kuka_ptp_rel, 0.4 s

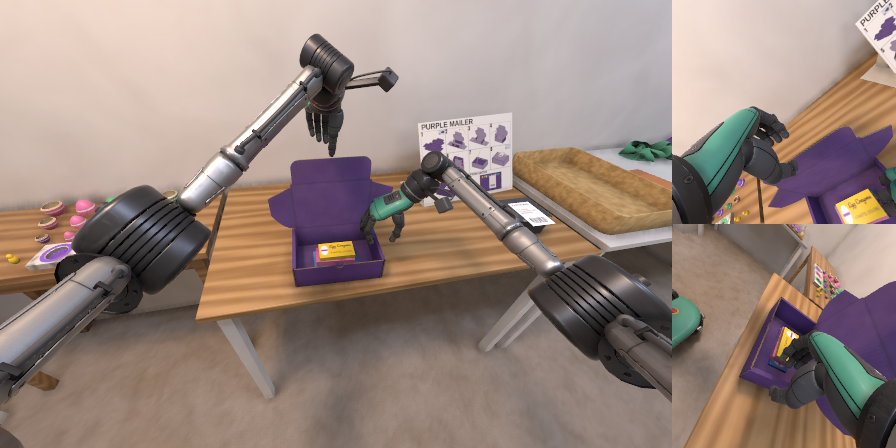R joints 65 22 -46 55 83 -84 -72, 590 -118 115, 1 0 -100, -3 100 0, 40, tips 15 18 125, 21 74 126, 4 71 125, -12 75 122, -28 66 109. L joints 81 2 -47 61 20 -85 42, 689 11 326, 16 3 -99, -98 -8 -16, 38, tips 15 -20 124, 21 -73 125, 4 -74 126, -12 -74 122, -28 -76 109. Torso joints 277. Base. Head 0 35. Camera 128 -1 560, 76 0 -65, 0 -100 0

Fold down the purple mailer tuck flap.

R: PTP_REL {A1 0.11, A2 -0.13, A3 0.01, A4 -0.47, A5 0.04, A6 -0.01, A7 -0.28}
R: GRIP(24.4)
R: SET_thumb({thumb_x -0.9, thumb_y 5.9, thumb_z 0.0})
R: SET_index({index_x 0.0, index_y -7.6, index_z 0.0})
R: SET_middle({middle_x 0.0, middle_y -6.2, middle_z 0.0})
R: SET_ring({ring_x -0.5, ring_y -7.7, ring_z 0.0})
R: SET_little({little_x -0.1, little_y -6.3, little_z 0.0})
L: PTP_REL {A1 0.12, A2 -0.38, A3 -0.19, A4 -0.89, A5 -0.27, A6 0.62, A7 0.06}
L: GRIP(38.6)
